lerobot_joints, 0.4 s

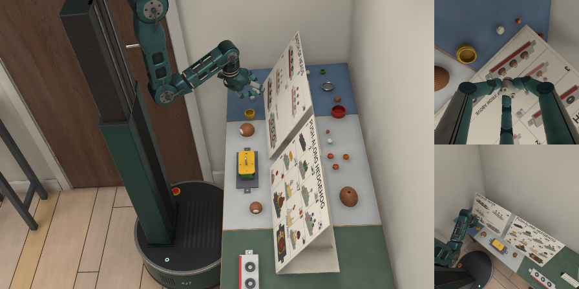R joints -26 -10 120 0 -109 1, 376 146 125, 59 28 -76, 69 32 65, 23, tips 0 -19 152, 18 10 151, -18 11 152. Torso joints 818. Base. Camera 450 -1311 1417, -12 67 -73, 99 5 -12
{"j1.pos": -26.5, "j2.pos": -10.1, "j3.pos": 119.8, "j4.pos": 0.3, "j5.pos": -109.0, "j6.pos": 1.2, "grip.pos": 16, "thumb_x.pos": 0.0, "thumb_y.pos": -18.6, "thumb_z.pos": 151.6, "index_x.pos": 17.8, "index_y.pos": 10.2, "index_z.pos": 151.3, "middle_x.pos": -18.2, "middle_y.pos": 10.5, "middle_z.pos": 151.7, "t1.pos": 818.2, "forward.pos": 0.0, "left.pos": 0.0, "turn_left.pos": 0.0}

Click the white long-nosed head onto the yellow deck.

{"j1.pos": -8.2, "j2.pos": -11.0, "j3.pos": 120.0, "j4.pos": 19.5, "j5.pos": -106.5, "j6.pos": 20.3, "grip.pos": 6, "thumb_x.pos": 0.0, "thumb_y.pos": -5.2, "thumb_z.pos": 144.8, "index_x.pos": 0.0, "index_y.pos": 0.0, "index_z.pos": 141.5, "middle_x.pos": -0.5, "middle_y.pos": 0.3, "middle_z.pos": 141.8, "t1.pos": 818.2, "forward.pos": 0.1, "left.pos": 0.0, "turn_left.pos": 0.0}
